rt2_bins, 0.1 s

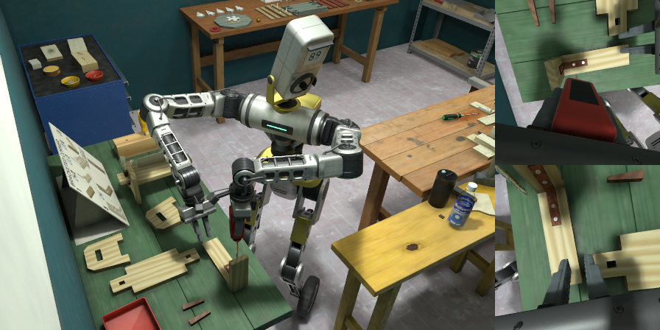R 481 -87 927, 19 34 -92, 86 -52 -1, 20. L 498 44 1052, 5 -7 -100, -83 -56 0, 42. Base. Camera 1275 452 1988, -70 -34 -63, -45 90 1

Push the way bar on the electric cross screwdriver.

0 129 126 125 126 129 127 208 132 126 116 128 128 140 181 128 128 128
